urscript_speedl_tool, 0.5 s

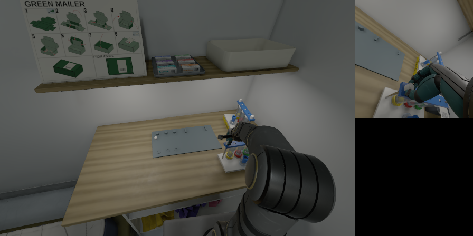R 263 545 459, 1 100 0, 24 0 97, 11, tips 13 27 104, 18 51 105, 4 49 105. Base. Camera 711, 0 64 77, 100 0 0

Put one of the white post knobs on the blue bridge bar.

speedl(in_tool([-0.001, 0.002, 0.002, 0.00, 0.00, 0.00]), a=5)
rq_move(212)
set_thumb([-0.003, -0.029, 0.009])
set_index([0.001, 0.022, 0.007])
set_middle([-0.001, 0.012, 0.002])
set_base([0.000, 0.000, 0.000])
